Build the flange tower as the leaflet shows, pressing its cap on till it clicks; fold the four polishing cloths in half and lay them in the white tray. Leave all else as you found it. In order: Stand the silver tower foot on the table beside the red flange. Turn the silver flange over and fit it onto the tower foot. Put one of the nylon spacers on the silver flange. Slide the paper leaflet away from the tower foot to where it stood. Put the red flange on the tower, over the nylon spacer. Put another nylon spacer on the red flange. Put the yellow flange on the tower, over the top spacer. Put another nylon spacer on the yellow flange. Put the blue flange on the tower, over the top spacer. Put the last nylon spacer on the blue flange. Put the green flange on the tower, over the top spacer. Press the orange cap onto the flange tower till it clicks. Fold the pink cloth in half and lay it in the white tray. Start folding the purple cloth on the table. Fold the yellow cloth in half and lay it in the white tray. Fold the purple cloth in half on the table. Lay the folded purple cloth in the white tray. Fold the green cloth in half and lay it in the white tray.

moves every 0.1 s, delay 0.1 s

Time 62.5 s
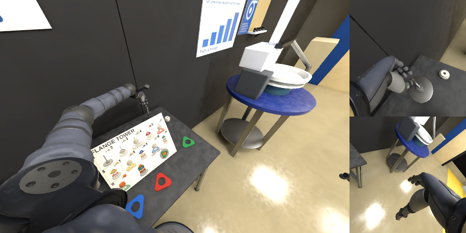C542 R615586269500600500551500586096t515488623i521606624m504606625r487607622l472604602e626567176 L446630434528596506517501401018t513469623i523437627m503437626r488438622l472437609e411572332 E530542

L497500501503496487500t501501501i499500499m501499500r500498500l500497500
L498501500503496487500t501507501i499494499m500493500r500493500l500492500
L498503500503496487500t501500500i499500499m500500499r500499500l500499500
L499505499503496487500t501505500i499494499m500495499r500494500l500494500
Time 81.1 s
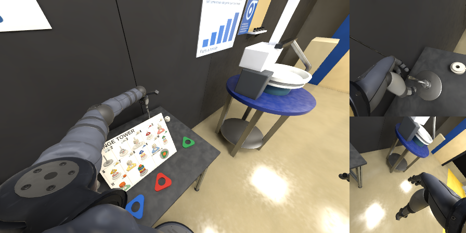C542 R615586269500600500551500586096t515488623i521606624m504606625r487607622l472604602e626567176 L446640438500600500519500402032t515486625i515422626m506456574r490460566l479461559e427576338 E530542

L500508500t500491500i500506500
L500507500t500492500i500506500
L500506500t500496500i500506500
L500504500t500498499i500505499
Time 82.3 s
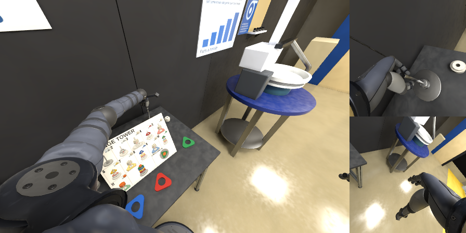C542 R615586269500600500551500586096t515488623i521606624m504606625r487607622l472604602e626567176 L446645438500600500519500402012t515472624i515434625m506456574r490460566l479461560e429578338 E530542

Lt500495500i500505499
Lt500494500i500507500
Li500505500
Lt500496500i501505500
Lt500496500i501506500
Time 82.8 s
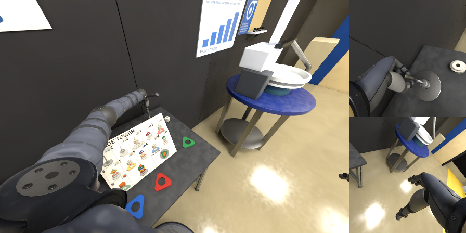C542 R615586269500600500551500586096t515488623i521606624m504606625r487607622l472604602e626567176 L446645438500600500519500402005t515468624i515439626m506456574r490460566l479461560e429578338 E530542

Lt500496500
Lt500499500i500502500
Lt501488496i502513495m500500499r500500499l500500499
Lt503475489i505525487m500500497r500500497l500500497
Lt504465482i507534480l501500497
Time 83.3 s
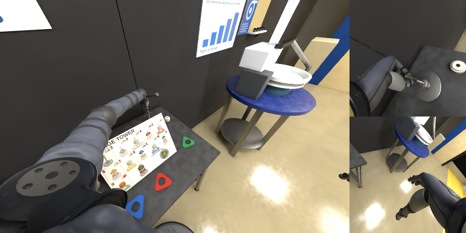C542 R615586269500600500551500586096t515488623i521606624m504606625r487607622l472604602e626567176 L446645438500600500519500402001t515465625i516442626m506456574r490460566l479461560e429578338 E530542

L500500499m500500497r500500497
Li507533481m500500497r500500497l501499498
Lm500500497l501500498
Lm500500497r500500497l500500498
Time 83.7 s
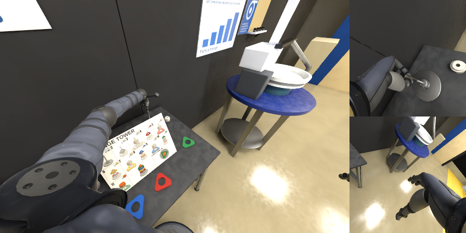C542 R615586269500600500551500586096t515488623i521606624m504606625r487607622l472604602e626567176 L446645438500600500519500402000t515463624i516443625m506456570r490460562l479461556e429578338 E530542

Lm500500497r500500497l500500498
hold
Lm500500497r500499498l500499498
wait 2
Lm500499498r499499498l500499498
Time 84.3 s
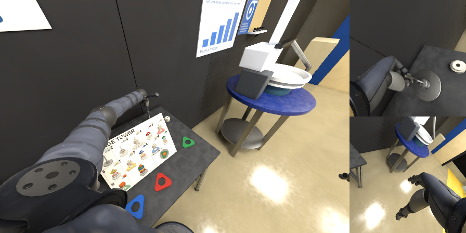C542 R615586269500600500551500586096t515488623i521606624m504606625r487607622l472604602e626567176 L446645438500600500519500402000t515463624i516443625m507456565r491459558l479459553e429578338 E530542

L500499499
hold
Lm500500499r500498499
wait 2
L500495499
L500490499e495491501
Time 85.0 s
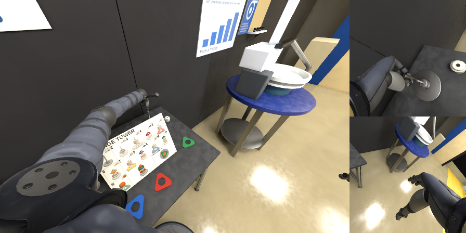C542 R615586269500600500551500586096t515488623i521606624m504606625r487607622l472604602e626567176 L446645438500600500520500402000t515463624i516443625m507455563r490457556l478459551e429578338 E530542

L500486500e495491501
L500482499
L500478499
L501476499
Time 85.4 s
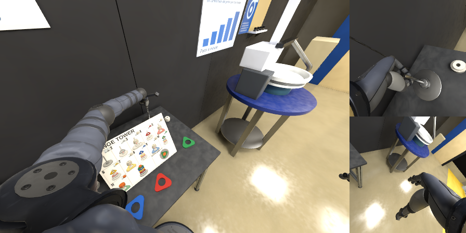C542 R615586269500600500551500586096t515488623i521606624m504606625r487607622l472604602e626567175 L446644436499600499519499402000t515464624i516443625m507455563r490457556l478459551e428576337 E530542

L501475498
hold
hold
hold
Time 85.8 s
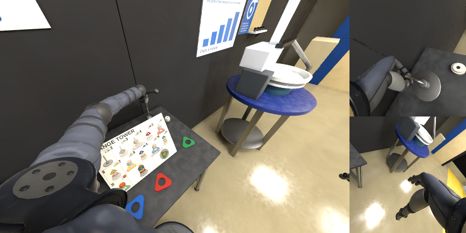C542 R615586269500600500551500586096t515488623i521606624m504606625r487607622l472604602e626567175 L446638437500600500520500402000t515464624i516443625m507455563r490457556l478459551e426574337 E530542

hold
hold
hold
hold
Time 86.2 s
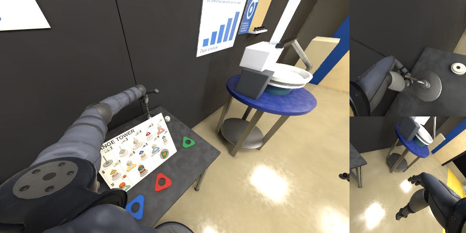C542 R615586269500600500551500586096t515488623i521606624m504606625r487607622l472604602e626567175 L446638437500600500519500402000t515464624i516443625m507455563r490457556l478459551e426574337 E530542

L501490497
L502489496
L502488495
hold
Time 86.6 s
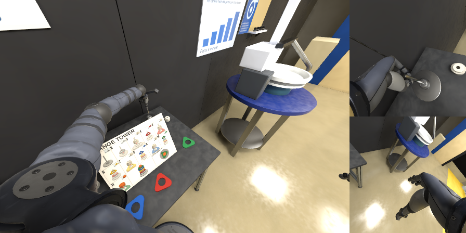C542 R615586269500600500551500586096t515488623i521606624m504606625r487607622l472604602e626567175 L446638437500600500519500402000t515464624i516443625m507455563r490457556l478459551e426574337 E530542

hold
hold
L501491498
L505491495
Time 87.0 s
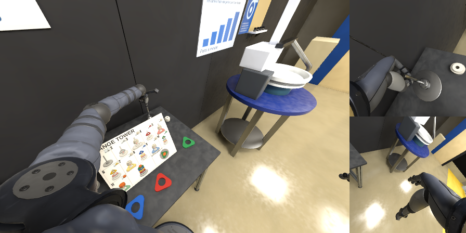C542 R615586269500600500551500586096t515488623i521606624m504606625r487607622l472604602e626567175 L446637437500600500519500402000t515464624i516443625m507455563r490457556l478459551e425574337 E530542

L512490491
L520490485
L528490480
L533490477500500499500
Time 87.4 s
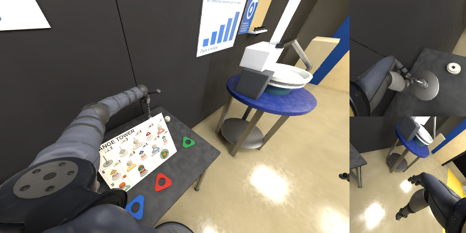C542 R615586269500600500551500586096t515488623i521606624m504606625r487607622l472604602e627567175 L451637434500600500519500402000t515464624i516443625m507455563r490457556l478459551e424574336 E530542

L534490477
L533490479e502499502
L533490480e505499503
L533490481e507499504
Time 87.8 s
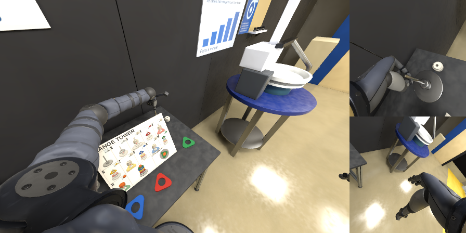C542 R615586269500600500551500586096t515488623i521606624m504606625r487607622l472604602e626567175 L465637425501600500519500402000t515464624i516443625m507455563r490457556l478459551e422575335 E530542

L534491481500501500500e510500505
L535492482500503500500e511502504
L536492483500503500500e513502504
L535491482500503500500e512500504
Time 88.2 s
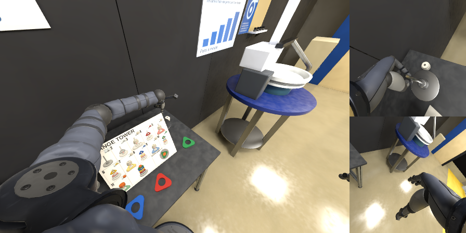C542 R615587269500600500551500586096t515488623i521606624m504606625r487607622l472604602e626567175 L479637418500600500518500402000t515463624i516443625m507455563r490457556l478459551e426576336 E530542

L533490480500504500500e511500504
L531491477500505500500e507501502
L529493475500505500500e507501502
L527492473500505500500e505501501
